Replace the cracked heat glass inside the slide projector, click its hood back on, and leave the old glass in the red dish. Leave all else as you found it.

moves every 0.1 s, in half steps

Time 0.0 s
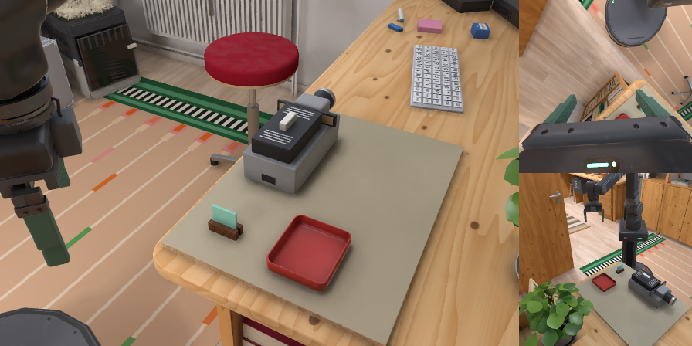C538 R443584344500600500471500596110e371485385

R498502502
B505500500
B517500500
B533500500
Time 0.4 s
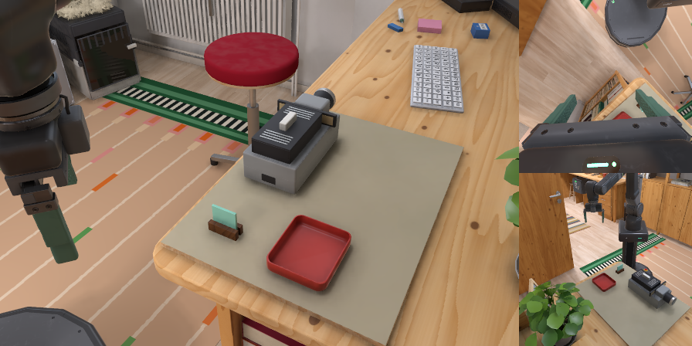C538 R447584345500600500471500596110e374485386

B545500501
B551500501
B549500501
B540500500
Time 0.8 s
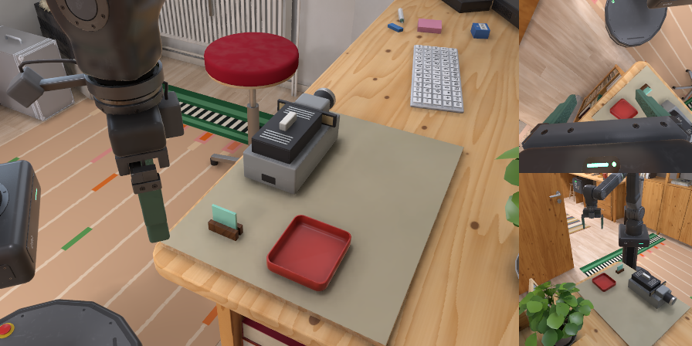C538 R469584352500600500471500596110e394485392

B525500500
B510500500
hold
hold
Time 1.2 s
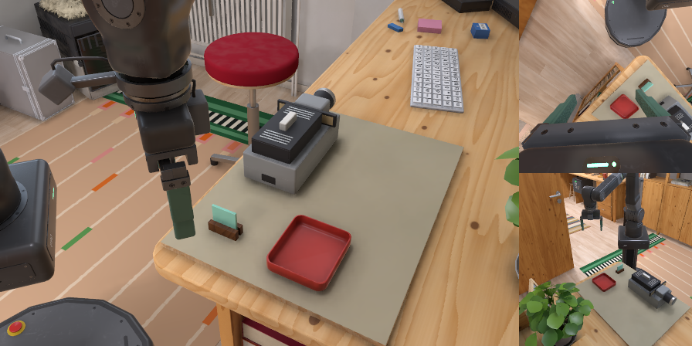C538 R473584353500600500471500596110e399485394

hold
hold
hold
hold
R498502504
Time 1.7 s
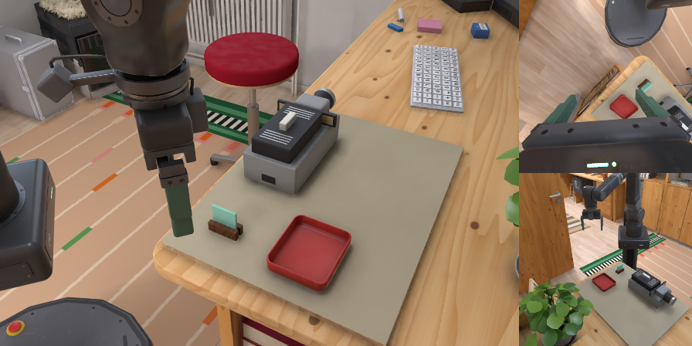C538 R473584353500600500471500596110e399485395

R505502520500496500500
R513504541500492500500
R521508564500486500500
R528510582500482500460
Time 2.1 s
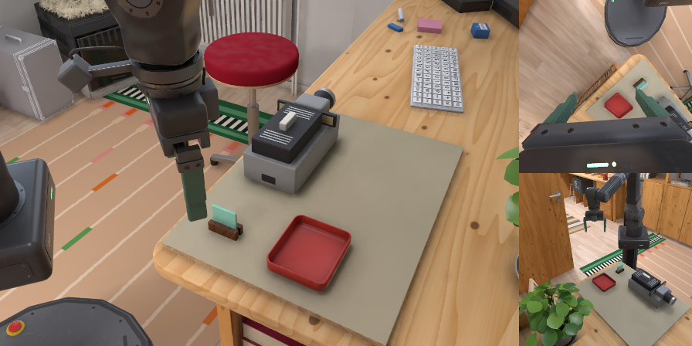C538 R476585361500600500465500594110e399485397

R533510591500482500460
R533512593500480498460
R533512595500480498500
R533512595502480500460
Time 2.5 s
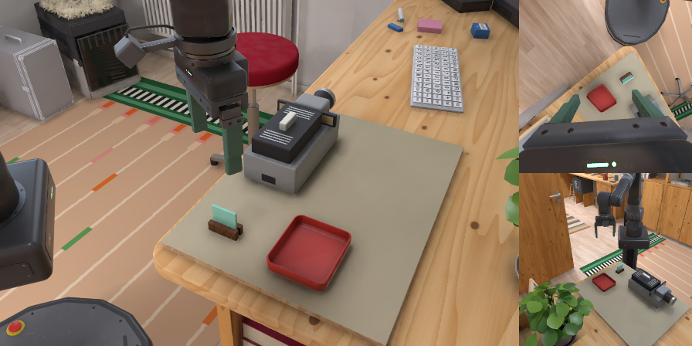C538 R484587382500600499452500588086e403485402

R535510595502480500460
R535510595500480498472
R533512595500480498500
R533512595502480500500
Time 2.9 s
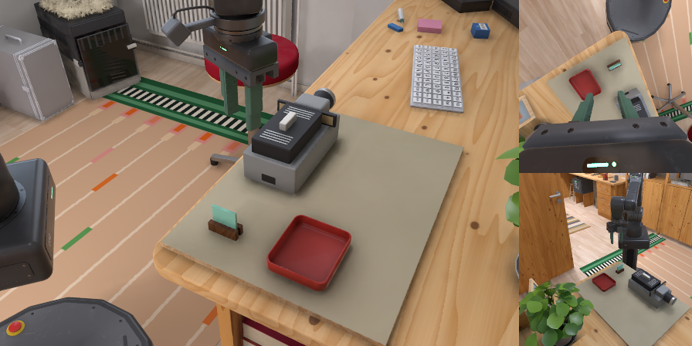C538 R492589402500600499439501579042e409488409

R535512595502480500500
R535512595500480498500
R533510595500480498500
R533510593502482500500
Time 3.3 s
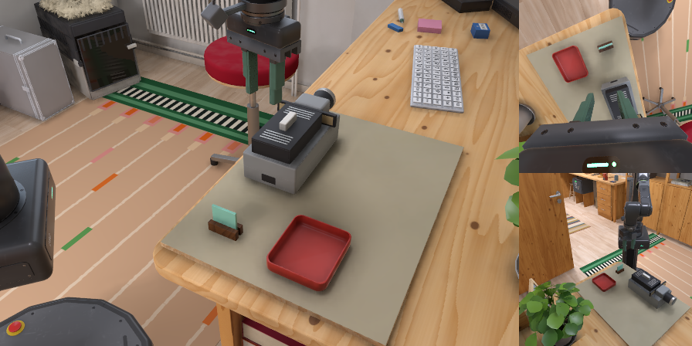C538 R500592423500600499427501569042e416491417

R533512593502482500500
R533514593500480500500
R530518586500476498500
R528526578502476498500
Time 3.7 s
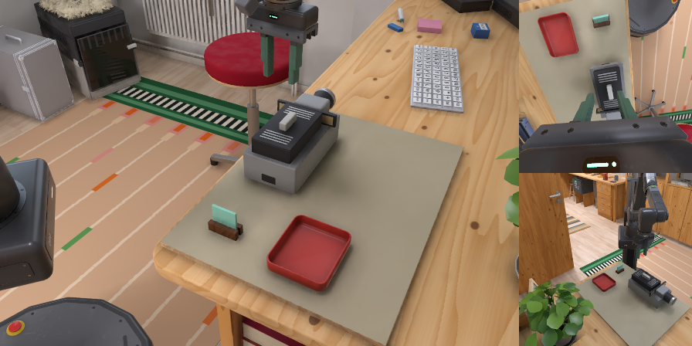C538 R508595443500600499417500556042e424497426

R522546562502486500500
R515564545500496500500
R506560527
R501542510
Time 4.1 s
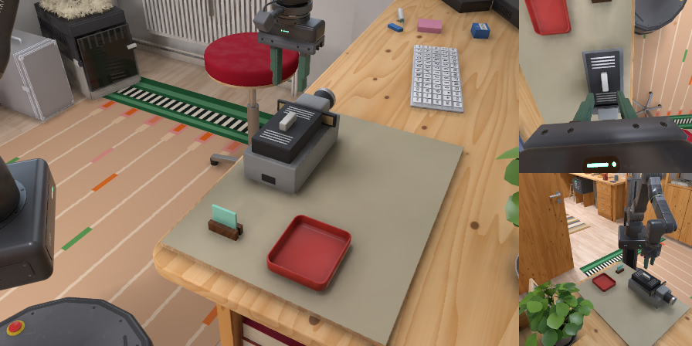C538 R512606454500600499414500551042e432504433

R498526502
R498516500
hold
hold
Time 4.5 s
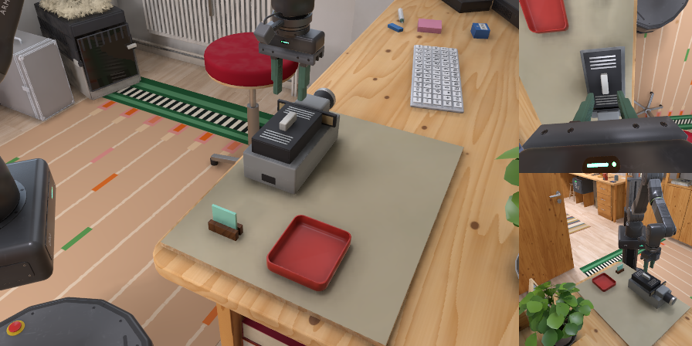C538 R512610454500600500414500551042e433505434

hold
hold
R496502502
R494502502
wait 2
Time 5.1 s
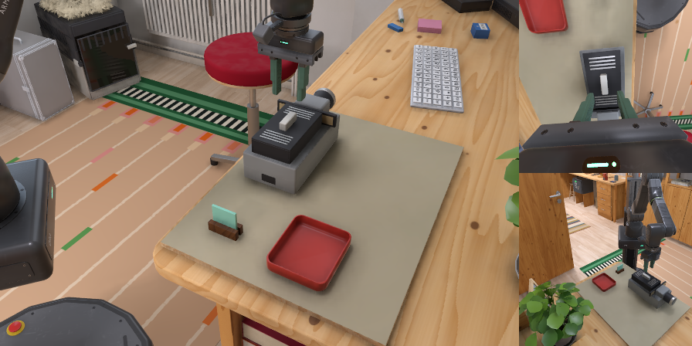C538 R512610454500600500414500551042e433505434

hold
R496518500
R494536496
R494548494
R496550496
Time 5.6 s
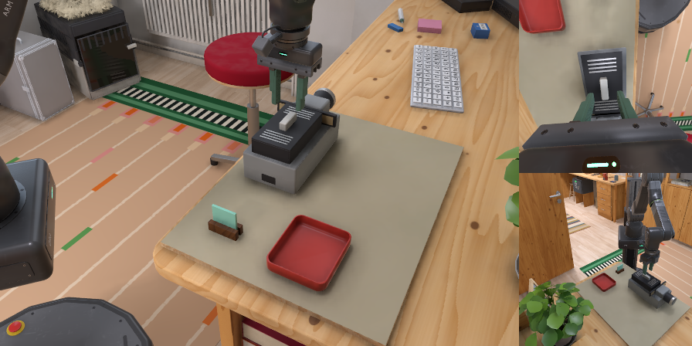C538 R511617453500600500414500551042e435507435

R496544498
R498532500500500498460
R498520500500500498460
R496512500500500500460
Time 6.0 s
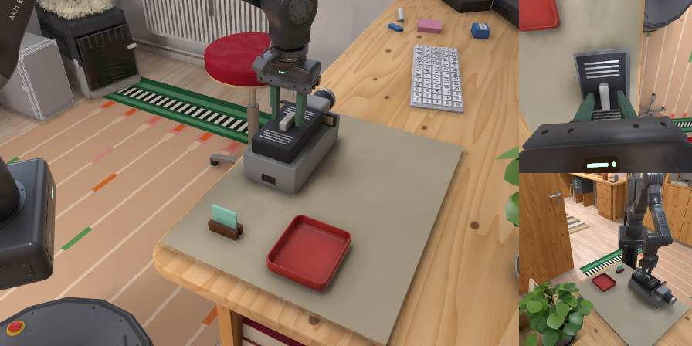C538 R512624452500600500414500551042e438510436

R496506502
hold
R498502502500500500479
hold
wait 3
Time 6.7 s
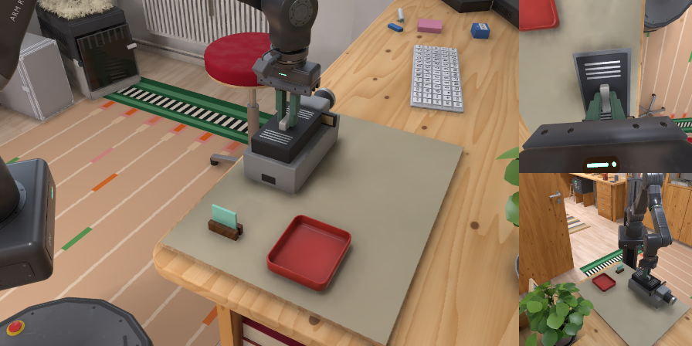C538 R511625452500600500414500551015e438510436

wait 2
R496482502
R496464502
R498450502
R502444498
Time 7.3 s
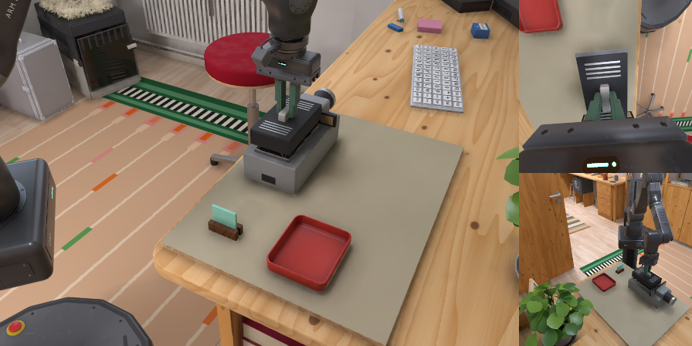C538 R511618452500600500414500551015e435507435

R515448491
R531458482498500500500
R552476470496500502500
R571492459496500502500
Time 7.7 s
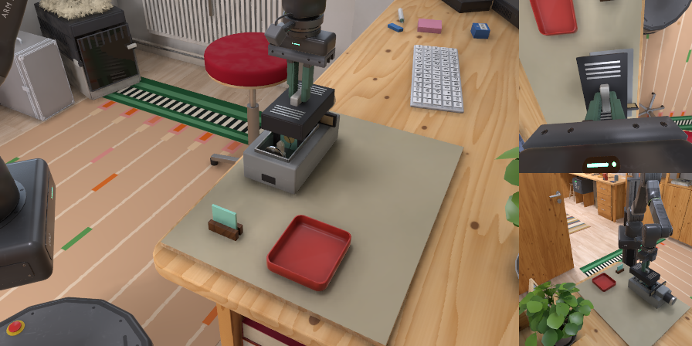C538 R519609448499600499414500551015e437508432

R582502452496500502500
R582510452496500502500
R567536461
R550562470498500500500
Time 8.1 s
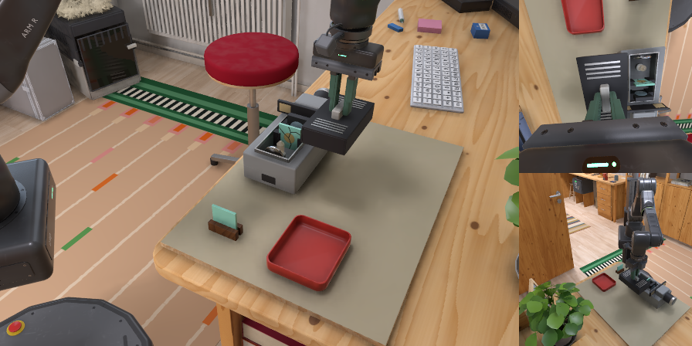C538 R536612438497600496414499551015e451520430

R527584484
R506594496
R498590502
R496578502
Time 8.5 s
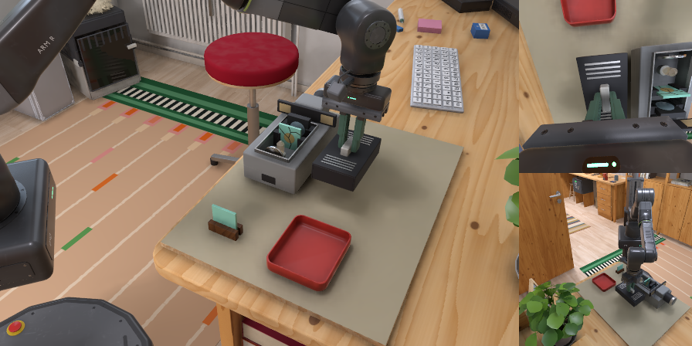C538 R540631436497600496414500551015e459530430

R496560500
R496542500
R498524502
R498514502500500500525
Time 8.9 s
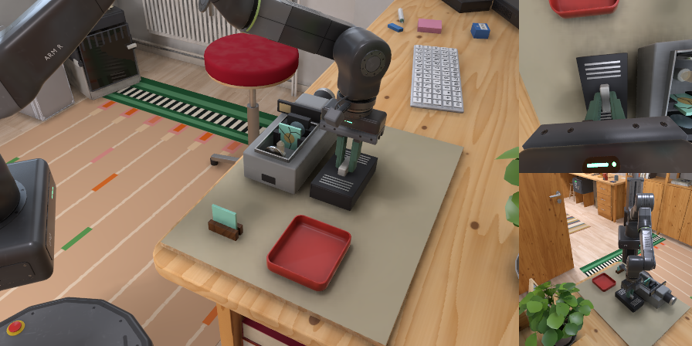C538 R540641436497600496414500551015e461535431

hold
R498506502498500500500
hold
hold
hold
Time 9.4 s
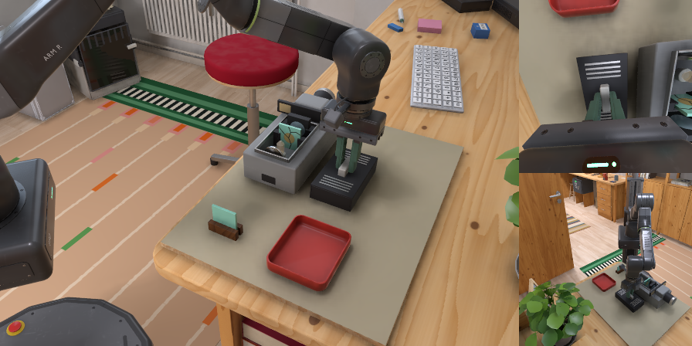C538 R540642436498600496414500551015e461535431

hold
hold
hold
hold
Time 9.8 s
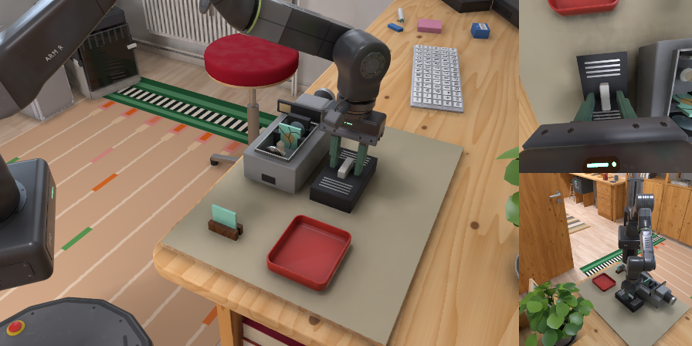C538 R540642436497600496414500551040e462535431

hold
R496480502
R496456502
R496428502
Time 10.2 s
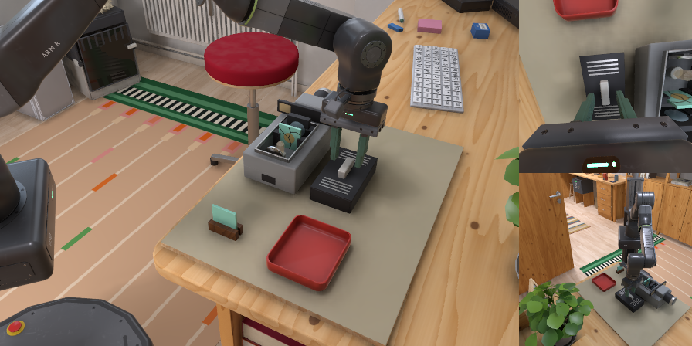C538 R540636436497600495414500551040e460533431

R490414505500500500526
R468418520
R445438536502500498500
R426466551504500498500
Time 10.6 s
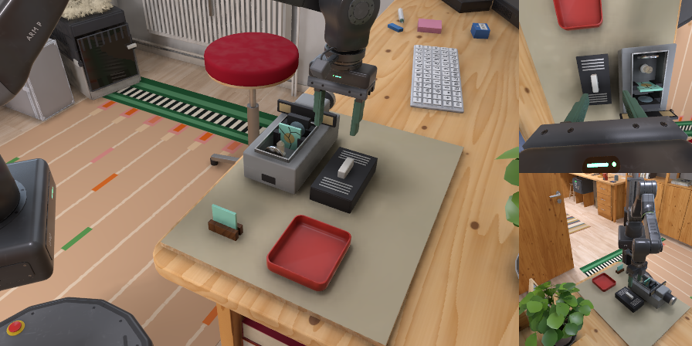C538 R532620441499600497414501551066e451521431

R416490556504500498500
R416502558504500498500
R422504552504500498500
R445516536
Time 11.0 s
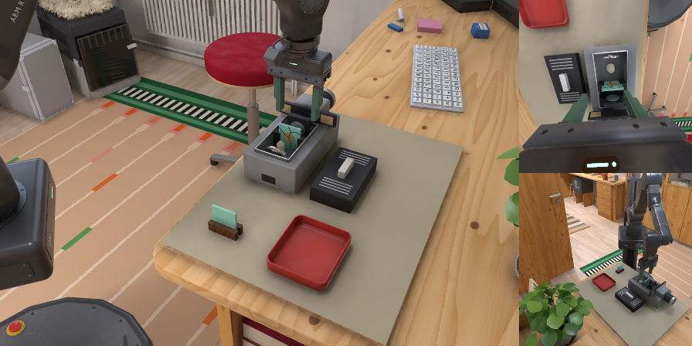C538 R515620453500600500414500551066e439510435

R470526520
R487524509
R496514504
R496508500
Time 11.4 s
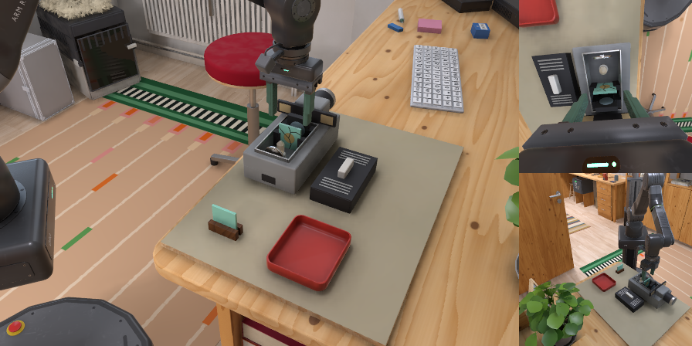C538 R513624454500600500414500551066e439511437

hold
hold
hold
R498514502
R500528502
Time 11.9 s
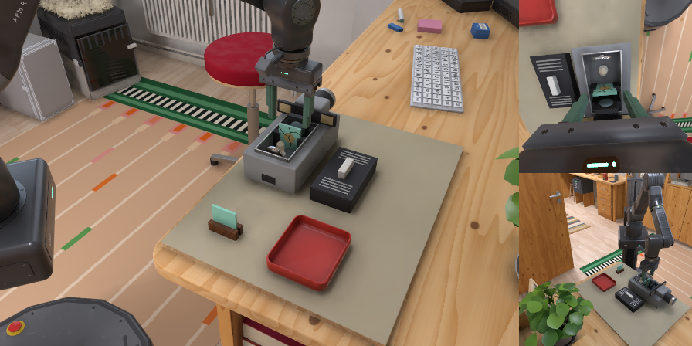C538 R513626454500600500414500551066e439511437

R500532502
R498528500500500498479
R498518500
R498510502
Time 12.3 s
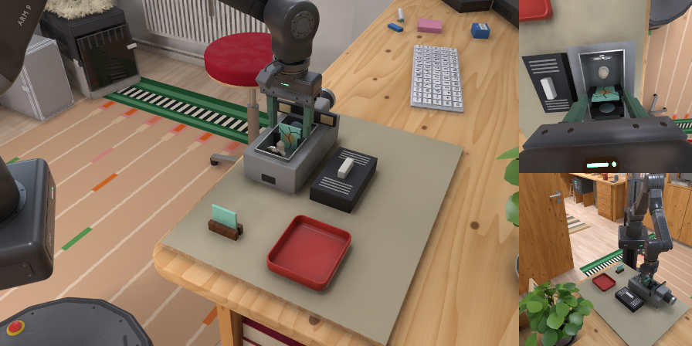C538 R513631454501600500414500551066e441514438

hold
hold
R498502502500500500493
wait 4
R496480500
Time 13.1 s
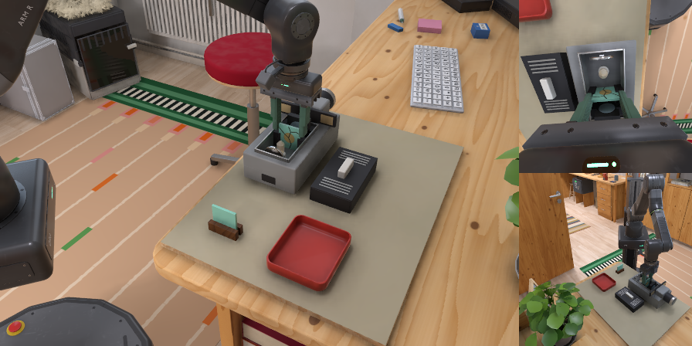C538 R513631454500600500414500551049e442514438

R496458500
R498440500
R498436500
R499436492
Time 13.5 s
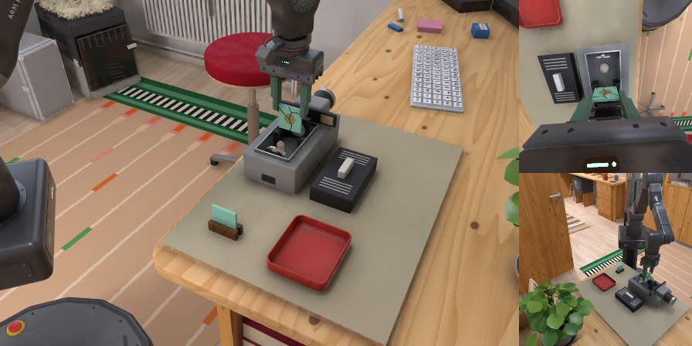C538 R513618454501600500414500551049e437509436

R498442478
R499458454494500504500
R499476430489500507500
R501500410487500509500
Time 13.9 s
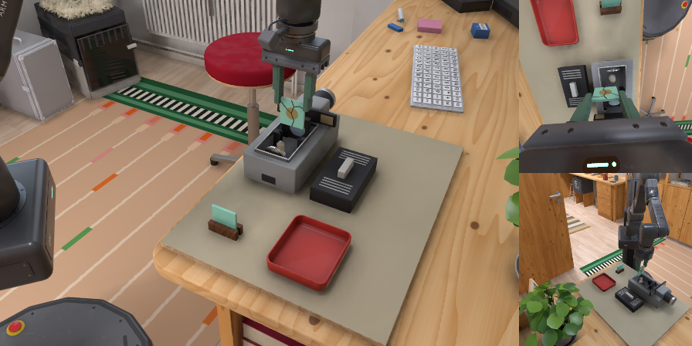C538 R513610441497600495414500551049e435505430

R502516398485500509500
R502522392483500507500
R502522392485500507500
R502522392485500507500
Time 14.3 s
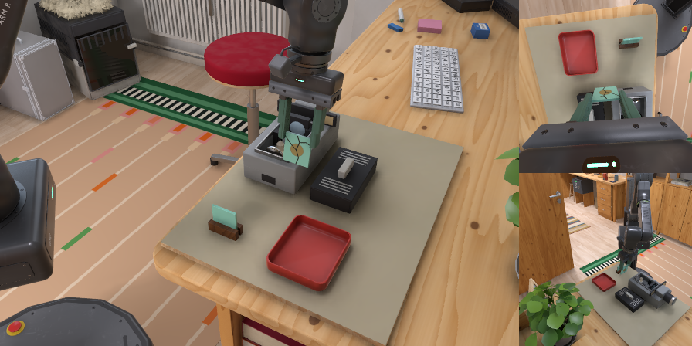C538 R514614417491598485414500551049e440507423

R502522392485500509500
R500522394483500509500
R502526396483500507500
R501542410488500505500
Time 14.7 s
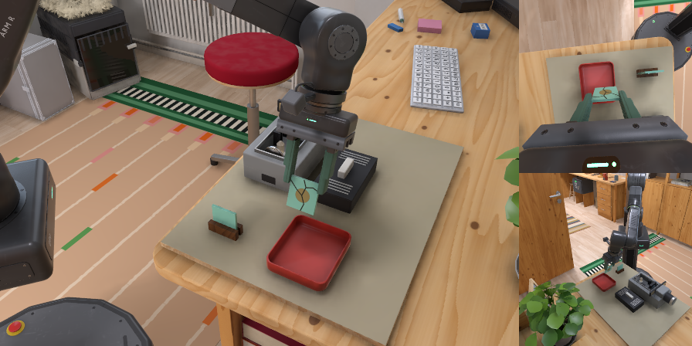C538 R515620394485595474414500551049e446511415

R501556428490500505500
R499558458
R499548484
R496532498
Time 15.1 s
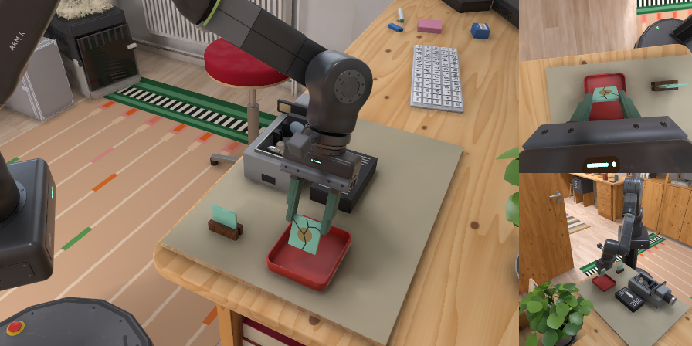C538 R516632385483594471414500551049e453518412

R496518502
R498506502
hold
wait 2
R500518500
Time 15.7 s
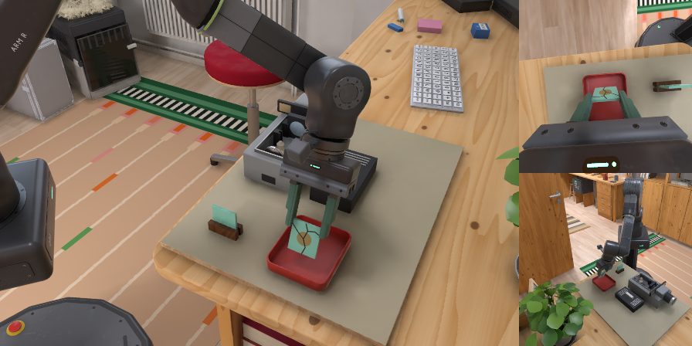C538 R516633385483594471414500551049e454519412

R502534500500498500500
R504538502502498498500
R507532509506500494500
R510528521515500491500
